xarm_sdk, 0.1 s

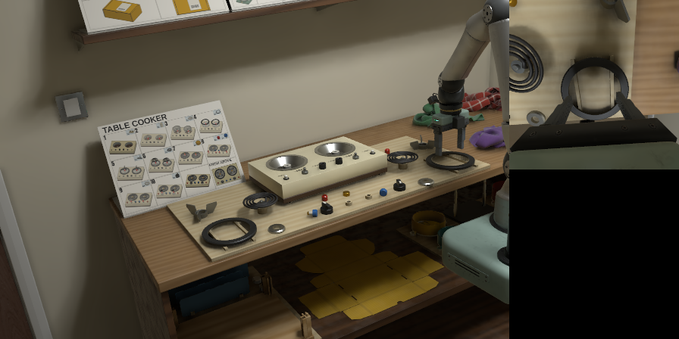R 415 -112 66, 0 0 -100, 0 -100 0, 82. Base. Camera -796 1089 690, 86 -36 -36, -43 -90 -11
arm.set_servo_cartesian([415.3, -111.8, 66.3, 179.9, -0.2, 0.2])
arm.set_gripper_position(630)
base.move(0.0, 0.0, 0.0)

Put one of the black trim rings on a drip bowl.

arm.set_servo_cartesian([414.6, -112.9, 63.8, 179.7, -0.3, 0.1])
base.move(0.0, 0.1, 0.0)
